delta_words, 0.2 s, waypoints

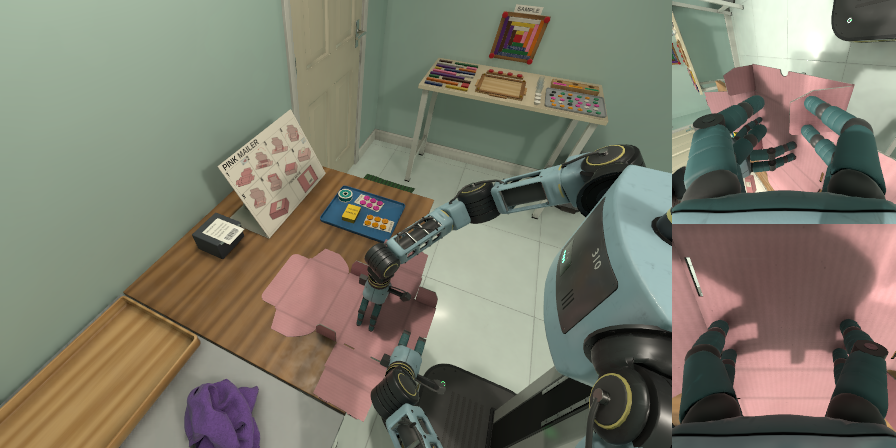R 117 862 488, 0 100 1, -45 1 -89, 112, tips 19 -66 131, 19 66 131, -19 66 131, -19 -65 131. L 185 803 332, 34 67 66, -31 74 -60, 41, tips 18 29 131, 19 -28 131, -19 -28 131, -19 29 131. Base. Camera 1636, 0 72 69, 100 0 0

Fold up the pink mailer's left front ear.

R right 2 down 10 tipaway 1 tipright 1 close 11t500502501i500494502m500494503r500503501 L right 12 down 32 away 24 tipaway 0t500500500i500500500m500500500r500498499 B500500500
